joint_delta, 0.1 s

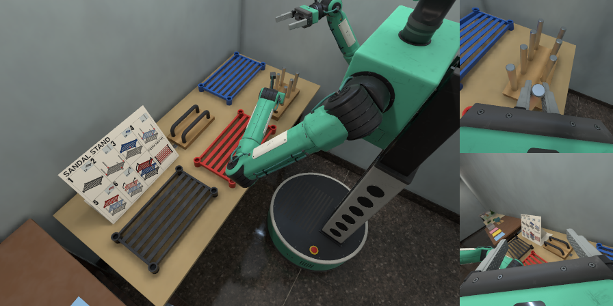R joints 19 28 -2 132 -103 64 -4, 517 -141 500, 50 86 -15, 82 -52 -24, 110. L joints 35 27 -70 109 -139 42 1, 475 -87 173, 27 -75 -61, -94 -33 0, 19. Torso joints 719. Base. Camera 9 816 1074, 37 -44 -82, -77 -64 0

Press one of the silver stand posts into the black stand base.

R499500500500500500499500 L478567538553490501533482 B500500500
